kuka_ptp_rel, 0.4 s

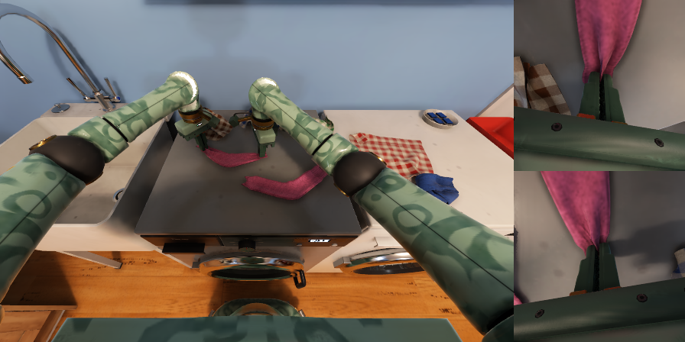R joints 75 -4 -51 54 90 -128 -16, 595 -16 864, 0 1 -100, 97 25 1, 3. L joints 83 22 -69 60 107 -114 -60, 626 195 864, -1 -1 -100, -75 67 0, 3. Torso joints 269. Base. Head 0 52. Camera 170 0 1297, 62 0 -78, 0 -100 0

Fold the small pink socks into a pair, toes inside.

R: PTP_REL {A1 0.23, A2 1.79, A3 0.30, A4 4.40, A5 4.37, A6 -4.79, A7 4.71}
R: GRIP(1.3)
L: PTP_REL {A1 1.20, A2 0.95, A3 -0.35, A4 3.41, A5 2.37, A6 -2.12, A7 4.05}
L: GRIP(1.4)
